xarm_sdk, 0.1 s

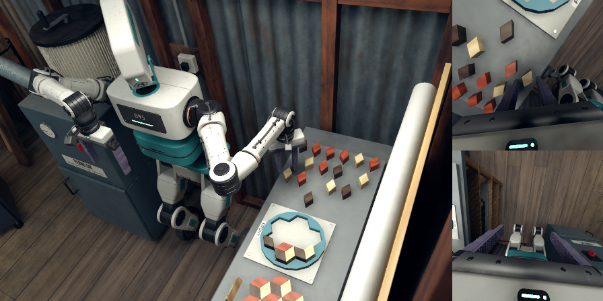R 370 42 1174, 0 0 -100, 0 -100 0, 128. L -2 499 933, 0 0 -100, 65 -76 0, 46. Base. Camera 877 923 2073, -55 -43 -71, -47 87 -16
right.set_servo_cartesian([370.1, 42.0, 1174.4, -179.9, 0.0, 0.0])
right.set_gripper_position(850)
left.set_servo_cartesian([-1.8, 499.0, 933.0, 179.9, -0.1, 40.2])
left.set_gripper_position(303)
base.move(0.0, 0.0, 0.0)

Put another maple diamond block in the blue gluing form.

right.set_servo_cartesian([370.0, 42.1, 1174.4, -179.9, -0.1, 0.0])
left.set_servo_cartesian([-2.0, 499.6, 929.5, 180.0, -0.1, 40.2])
